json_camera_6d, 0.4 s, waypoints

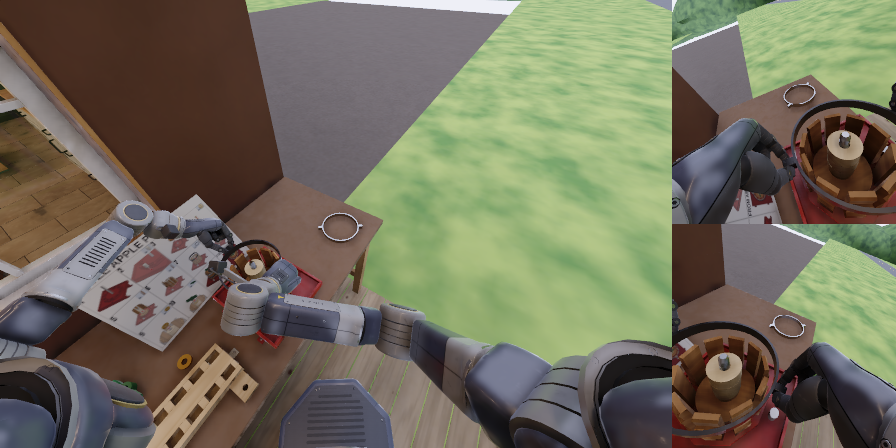R -165 159 616, -29 48 83, 53 -64 55, 0, tips 16 36 124, 17 57 125, 7 45 63, -10 42 56, -22 42 51. L -334 74 684, 29 75 60, -54 64 -55, 0, tips 16 -39 124, 16 -59 125, 6 -46 63, -10 -43 56, -22 -42 51. Base. Camera 800, 0 -65 -76
{"right": {"position": [-0.165, 0.159, 0.616], "rotation": [-0.799, -0.598, 0.069, 0.530, -0.644, 0.552], "gripper": 0.000, "thumb": [0.016, 0.036, 0.124], "index": [0.017, 0.057, 0.125], "middle": [0.007, 0.045, 0.063], "ring": [-0.010, 0.042, 0.056], "little": [-0.022, 0.042, 0.051]}, "left": {"position": [-0.334, 0.074, 0.684], "rotation": [0.795, 0.164, -0.584, -0.535, 0.642, -0.548], "gripper": 0.000, "thumb": [0.016, -0.039, 0.124], "index": [0.016, -0.059, 0.125], "middle": [0.006, -0.046, 0.063], "ring": [-0.010, -0.043, 0.056], "little": [-0.022, -0.042, 0.051]}, "base": [0.000, 0.000, 0.000]}

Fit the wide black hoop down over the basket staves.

{"right": {"position": [-0.162, 0.186, 0.656], "rotation": [-0.816, -0.574, 0.065, 0.511, -0.665, 0.544], "gripper": 0.001, "thumb": [0.019, 0.066, 0.110], "index": [0.022, 0.026, 0.108], "middle": [0.007, 0.045, 0.063], "ring": [-0.011, 0.042, 0.056], "little": [-0.022, 0.042, 0.051]}, "left": {"position": [-0.333, 0.105, 0.724], "rotation": [0.797, 0.147, -0.585, -0.517, 0.667, -0.536], "gripper": 0.000, "thumb": [0.020, -0.070, 0.108], "index": [0.023, -0.027, 0.108], "middle": [0.006, -0.046, 0.062], "ring": [-0.010, -0.043, 0.056], "little": [-0.022, -0.042, 0.051]}, "base": [0.000, 0.000, 0.000]}
